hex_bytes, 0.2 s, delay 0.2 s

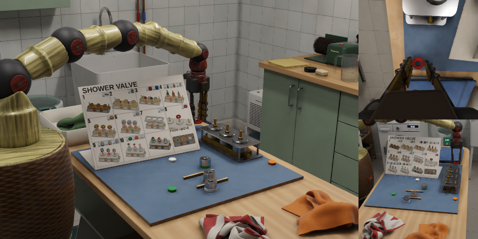R 81 690 2048, 0 100 0, -80 0 -60, 36. Base. Camera 755, 0 32 95, 100 -1 0

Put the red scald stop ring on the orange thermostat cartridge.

97F85A67C8077FF7F5CDA800800800
